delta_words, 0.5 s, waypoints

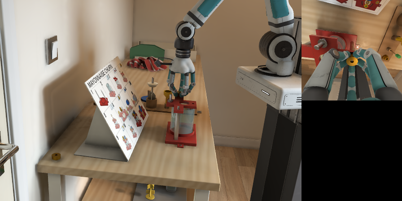R 143 428 1318, 0 100 0, 79 0 62, 24, tips 0 -19 147, 19 -7 146, 13 16 147, -12 16 146, -18 -5 146. Base. Camera 1433, 2 34 94, 100 -5 0

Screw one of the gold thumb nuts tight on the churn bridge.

R up 2 cw 21 open 2t500499500i501500500m500501500r499500500l499499500 B500500500
